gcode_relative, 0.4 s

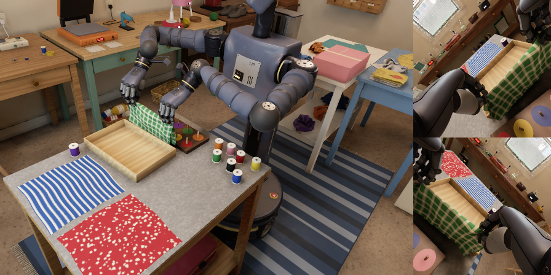R 524 -233 918, 13 4 -99, 94 30 14, 0, tips 16 47 121, 20 61 125, 4 59 124, -13 55 122, -27 58 110. L 505 -52 918, 15 -1 -99, -98 12 -15, 0, tips 17 -48 121, 21 -61 126, 4 -53 123, -12 -52 121, -27 -54 109. Base. Camera 1101 669 1525, -61 -53 -59, -69 72 7

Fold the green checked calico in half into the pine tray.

T1 G91 G1 X18.0 Y2.2 Z-16.2
T2 G91 G1 X17.9 Y2.8 Z-15.8
